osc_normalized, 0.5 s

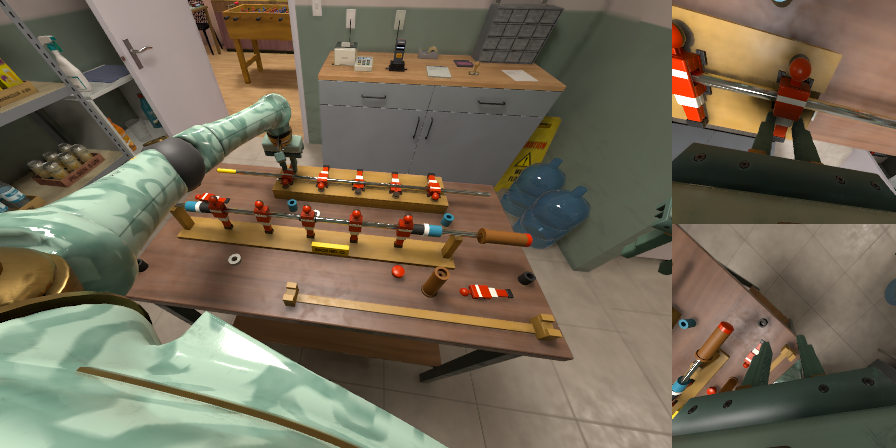R 507 -345 212, 18 -5 -98, -28 -96 0, 35. L 624 439 61, 18 6 -98, -31 95 0, 24. Base. Head 25 50. Camera 124 33 523, 58 27 -77, 43 -91 0

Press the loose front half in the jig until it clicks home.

[0.000, 0.000, 0.000, 0.000, 0.000, 0.000, 0.36, 0.000, 0.000, 0.000, 0.000, 0.000, 0.000, 0.74, 0.000, 0.000, 0.000, 0.000, 0.000]
